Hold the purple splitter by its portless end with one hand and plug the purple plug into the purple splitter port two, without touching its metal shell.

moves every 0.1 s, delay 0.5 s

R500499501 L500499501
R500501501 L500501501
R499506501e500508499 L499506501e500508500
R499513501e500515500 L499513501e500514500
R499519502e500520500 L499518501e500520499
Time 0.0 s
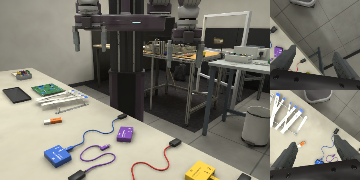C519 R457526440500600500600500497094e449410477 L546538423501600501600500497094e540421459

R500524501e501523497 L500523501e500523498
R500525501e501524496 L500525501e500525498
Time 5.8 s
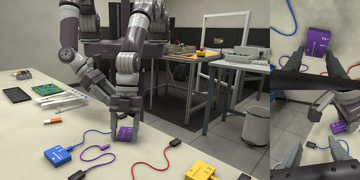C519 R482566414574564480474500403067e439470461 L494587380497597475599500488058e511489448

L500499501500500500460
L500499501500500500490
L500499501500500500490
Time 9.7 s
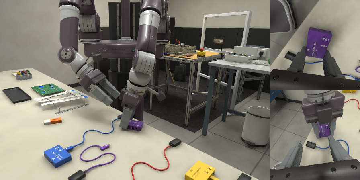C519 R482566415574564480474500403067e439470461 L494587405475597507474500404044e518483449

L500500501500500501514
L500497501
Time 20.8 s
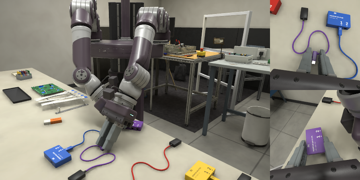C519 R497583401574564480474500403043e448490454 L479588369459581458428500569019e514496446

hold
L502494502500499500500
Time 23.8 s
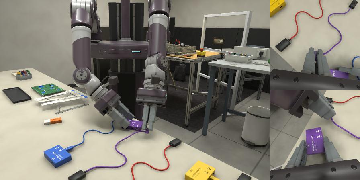C519 R497583401574564480474500403043e448490454 L512582385485581443403500525010e525481461

L485507506
L492508504
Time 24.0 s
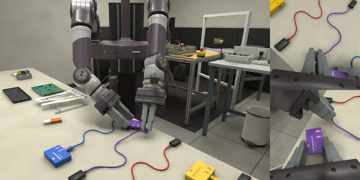C519 R497583401574564480474500403043e448490454 L510583386485581443403500525010e524481462

L497508502
L500505501
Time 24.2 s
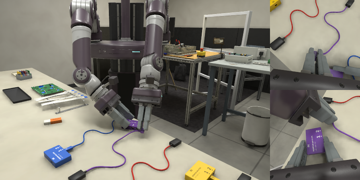C519 R497583401574564480474500403043e448490454 L506583387486581443403500525010e522483465

L500503501
hold
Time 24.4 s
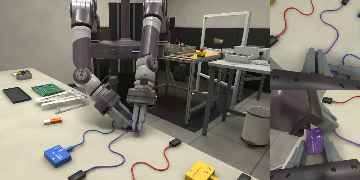C519 R497583401574564480474500403043e448490454 L503585388485581443403500526010e520486466

hold
hold
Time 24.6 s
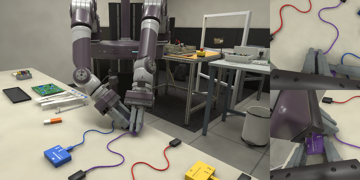C519 R497583401574564480474500403043e448490454 L502587388485581443403500526010e520488466

L500501501
L500500502
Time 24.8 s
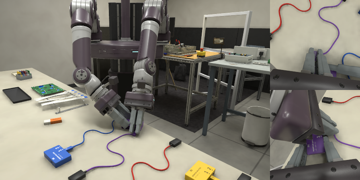C519 R497583402574564480474500403043e448490454 L502587388485581443403500526010e520488467

L501498503
L501496504
L501496503
L500497502
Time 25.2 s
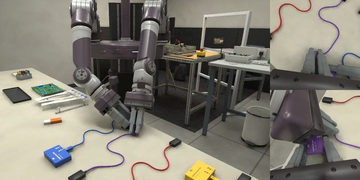C519 R497583402574564480474500403043e448490454 L502587388485581443403500526010e520488466

L500498502501500500500
hold
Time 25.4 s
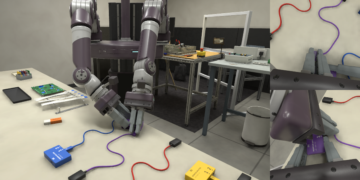C519 R497583401574564480475500403043e448490454 L502587388485581443403500526010e520488467

hold
hold
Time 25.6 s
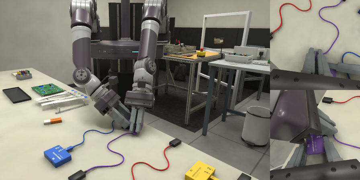C519 R497583401574564480474500403043e448490454 L502586389485581443403500526010e520487467

hold
L500500502
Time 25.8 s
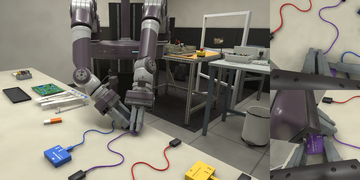C519 R497583401574564480474500403043e448490454 L502586389485581443403500526010e520486467

L501500504
L502499505
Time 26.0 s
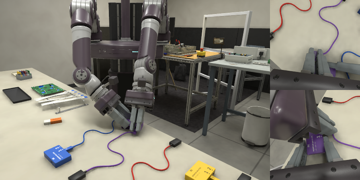C519 R497583401574564480474500403043e448490454 L502586389485581444403500526010e520486467

L502500506
R499500499500502501500 L501500506500500500500
hold
R499500498 L501500505
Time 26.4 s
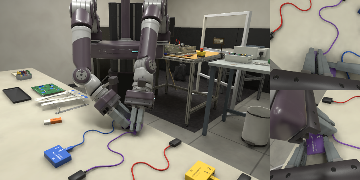C519 R497583402574564480475500403043e448490454 L502586390485581444403500526010e520486467

hold
hold
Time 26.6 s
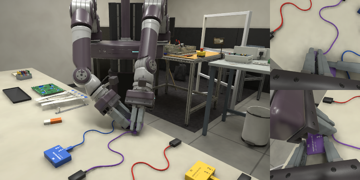C519 R497583402574564481475500403043e448490454 L502586390485581443403500526010e520486468

R499500497 L501500506
R499500496500503501500 L501500507
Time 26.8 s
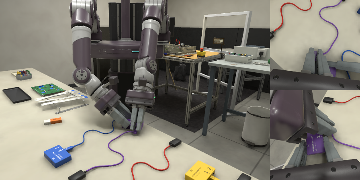C519 R497583402574564481475500403043e448490454 L502586390485580442403500526010e521487469

R498500495 L502500508
hold
R498500494499504502500
hold
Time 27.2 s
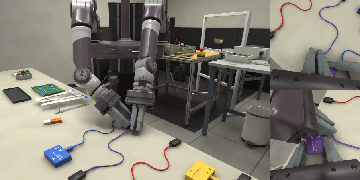C519 R497583402574564481475500403043e448490454 L503586390485580442403500526010e521487469

hold
R498500496499503502500 L501500506
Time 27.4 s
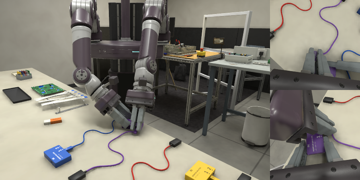C519 R497583402574564481475501403043e448490454 L503586390484580442403500526010e521487470

R499500498499502502500 L501500503
R499500498499501501500 L500500499
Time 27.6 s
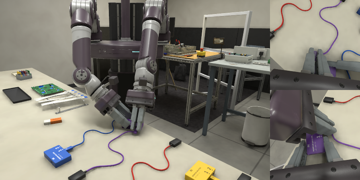C519 R497583402575564482476501403043e448490454 L503586390484580442403500526010e521487470

L500500496
R499500500 L499500497
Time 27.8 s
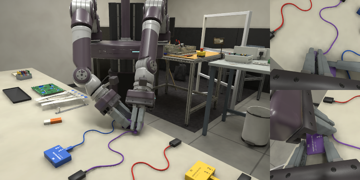C519 R497583402574564482475501403043e448490454 L503586390484580442403500526010e521487470

hold
hold
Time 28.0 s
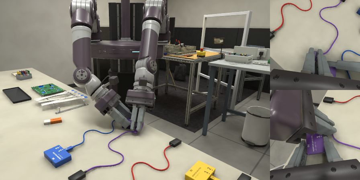C519 R497583402574564481475501403043e449490454 L503586390484580442403500526010e521487469

hold
L500498501
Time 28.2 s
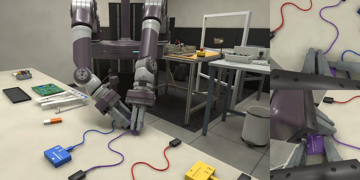C519 R497583402574564481475500403043e448490454 L503586390485581443403500526010e520486467

L501498502
L501498505
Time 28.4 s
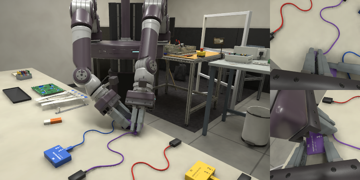C519 R497583401574564480475500403043e448490454 L503586389485581444403500526010e520486466

L501499506
R499500500 L501499506
R499500499500501501500 L501499505
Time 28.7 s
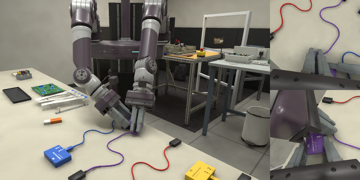C519 R497583402574564480474500403043e448490454 L502586389485581443403500526010e520486466

R499500498500502501500 L501499505
hold
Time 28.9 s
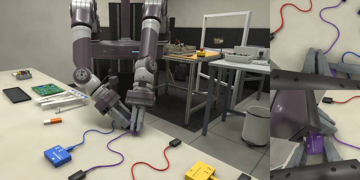C519 R497583402574564480474500403043e448490454 L503586389485581443403500526010e520486467

hold
R499500497 L501499505
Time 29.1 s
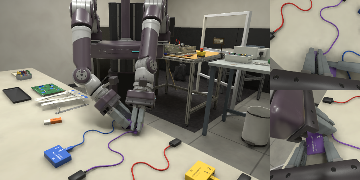C519 R497583402574564481475500403043e448490454 L503586390485581443403500526010e521486468

R499500496500503501500 L501499506
R498500495500504501500 L502499507
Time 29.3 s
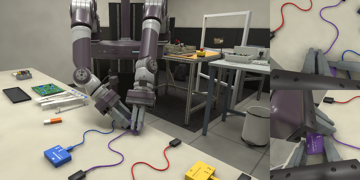C519 R497583402574564481476500403043e448490454 L503586390484580443403500526010e521487469

L502499508
R498500495499504502500
hold
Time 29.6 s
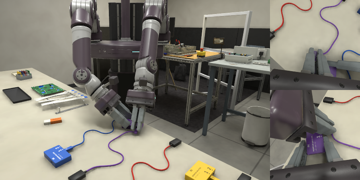C519 R497583402574564481476500403043e448490454 L503586390484580443403500526010e521487469

hold
L501500506
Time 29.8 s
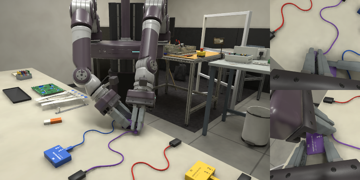C519 R497583402574564482475501403043e448490453 L503586390484580442403500526010e521487469

R498500495
R498500495 L502500507
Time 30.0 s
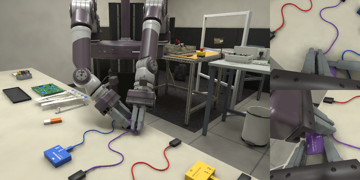C519 R497583402575564482476501403043e448490454 L503586390484580442403500526010e521487470

R498500494499504502500 L502501508
R498500493499505502500 L502501509
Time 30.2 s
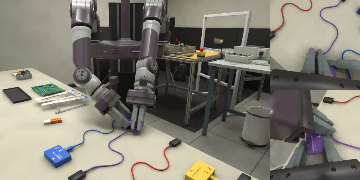C519 R497583402574564481475501403043e448490454 L503586391484580442403500526010e521487469

hold
L502501509
hold
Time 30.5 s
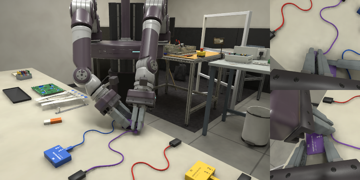C519 R497583402574564481475501403043e448490454 L503586391484580442403500526010e521487469

hold
L502503509
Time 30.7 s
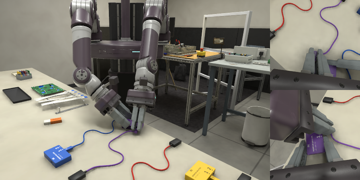C519 R497583402574564481475501403043e449490454 L503586391484580442403500526010e521487470

hold
R497500492 L502504510
hold
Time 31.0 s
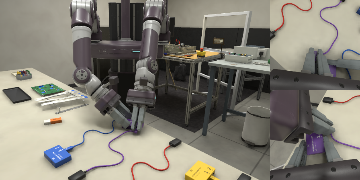C519 R497583402574564481474501403043e449490454 L503586391484579441403500526010e521487470

hold
L503506510
hold
L503507510
hold
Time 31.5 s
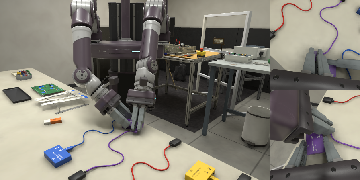C519 R497583402574564481475501403043e448490453 L503586391484579441403500526010e521488470

hold
R498500493499505501500
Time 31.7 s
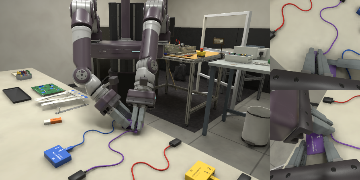C519 R497583402574564481475501403043e448490453 L503586391484579441403500526010e521488470

hold
hold
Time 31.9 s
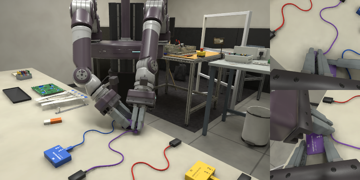C519 R497583402574564481475501403043e448490453 L503586391484579441403499526010e521488470

R498500495499503502500 L501504505
R498500497499501502500 L501503503
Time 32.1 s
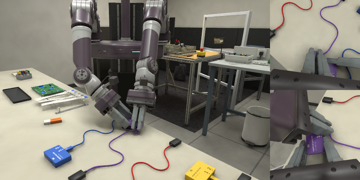C519 R497583402574564481474501403043e448490453 L503586391484580442403500526010e521488470

R499500499499500501500 L500502500
R499500501 L499501498
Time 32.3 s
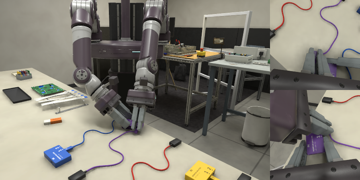C519 R497583402574564480474501404043e449490453 L503586391484580442403500526010e521488470

R500500502500500501500 L499501498
hold
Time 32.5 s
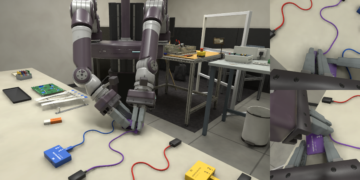C519 R497583401574565480474501404043e449490453 L503586391484580442403500526010e521487470

L500501499
hold
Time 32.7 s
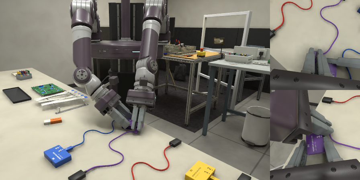C519 R497583401574564480474500403043e448490453 L503586391485581443403500526010e521487468

L500501499500500500504
hold
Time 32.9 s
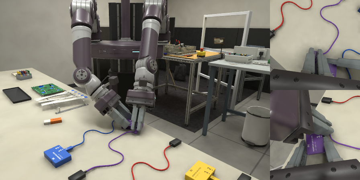C519 R497583401574564480474500404043e448490454 L503586391485581444403500526010e520486468

L500501499499500500511
L500498499
R500499502500499501516 L500493501
R498496502 L500484503
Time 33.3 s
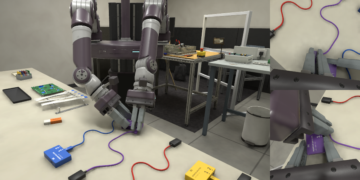C519 R497583401574565480474500404043e449490454 L503586391485581444403500526010e520486467

R496491503 L501477505500500500522
R491482503 L502469508
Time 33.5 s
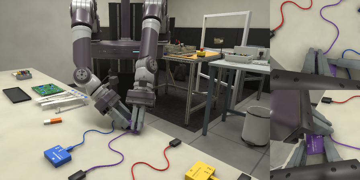C519 R497583401574565480474500404043e449490454 L503586391485581444403500526020e521486467

R489476503 L501464512500500500508
R485470505 L502471512
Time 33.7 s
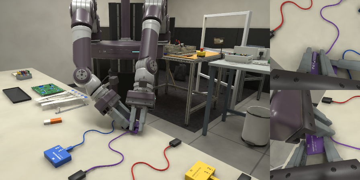C519 R497583401574565480474500403043e449490454 L503586390485581443403500526021e521485468

R484467506 L501481509
R486472504 L500490505
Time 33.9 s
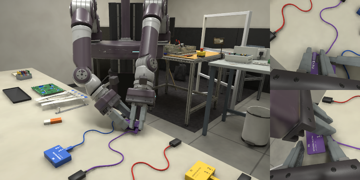C519 R497582402573565481475500403059e448488454 L503582391485581443403500526035e521481469

R491481503
R495490501
